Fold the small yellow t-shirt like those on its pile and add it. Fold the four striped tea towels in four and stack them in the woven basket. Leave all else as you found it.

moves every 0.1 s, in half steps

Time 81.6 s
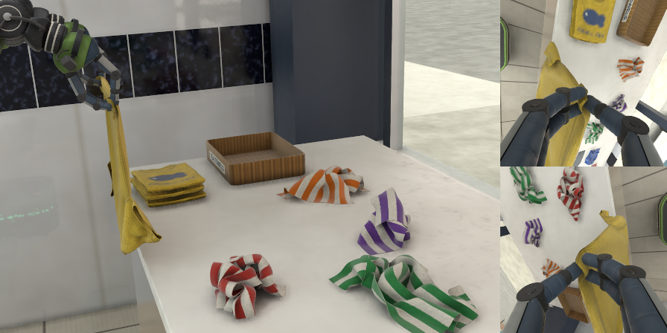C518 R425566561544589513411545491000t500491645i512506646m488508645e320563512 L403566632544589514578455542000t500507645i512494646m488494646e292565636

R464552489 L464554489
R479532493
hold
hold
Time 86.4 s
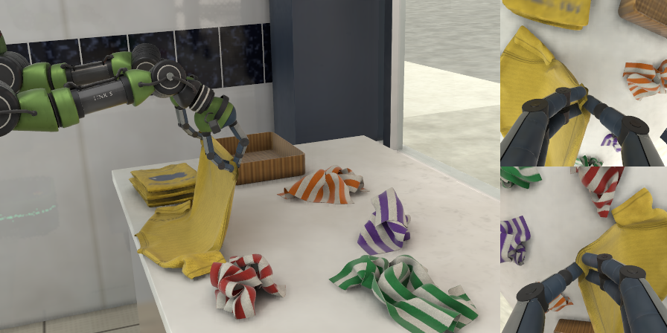C518 R486607579525596508404526489000t500491645i512507646m488508646e374561539 L464607651525596508586474544000t500507645i512494646m488494646e347559633

R536518511 L537520512501500502500
R521510507
hold
L498498501
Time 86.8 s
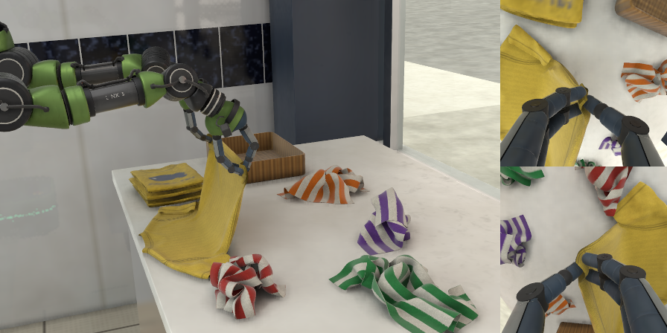C518 R490609581525597508404525489000t500491645i512507646m488508646e379559541 L468610652524597508586475544000t500507645i512494646m488494646e352557634

hold
hold
hold
hold
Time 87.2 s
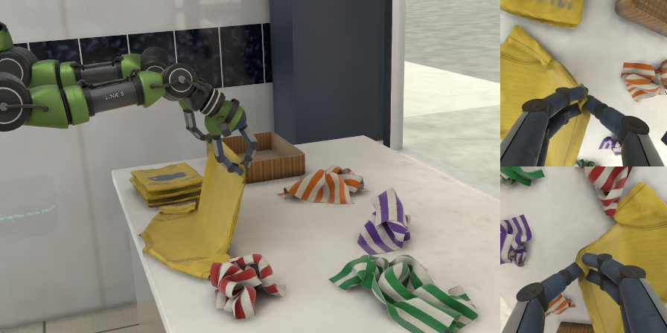C518 R490609581525597508404526489000t500491645i512507646m488508646e379559541 L468609652525597508586474544000t500507645i512494646m488494646e352557634

R498498499
hold
hold
R493498498 L493498498 B502500500
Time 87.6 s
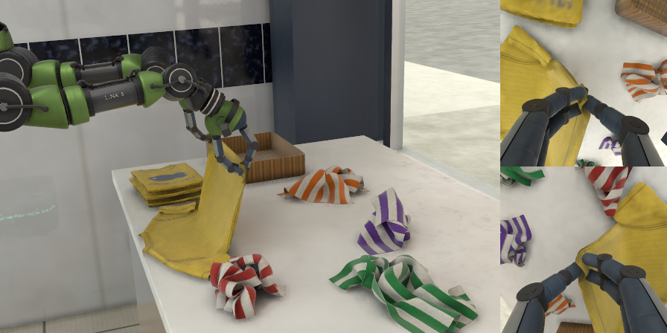C518 R490609581525597508404526489000t500491645i512507646m488508646e379559541 L468609652525597508586475544000t500507645i512494646m488494646e352557634

R489498497 L489498497 B504500500
R484500496 L486498496 B506500500
R482500495 L482500495 B508500500
R476500494 L476500494 B510500500
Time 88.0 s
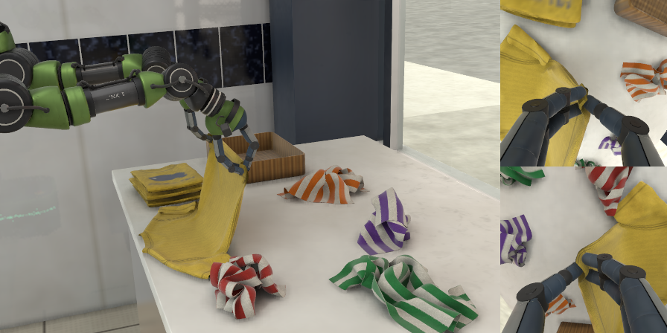C518 R490609581525597508404526489000t500491645i512507646m488508646e379559541 L468609652525597508586474544000t500507645i512494646m488494646e353558634

R471498492 L469500492 B512500500
R466498491 L466498491 B513500500
R462498490 L462498490 B514500499
R461498488 L459498489 B515500499
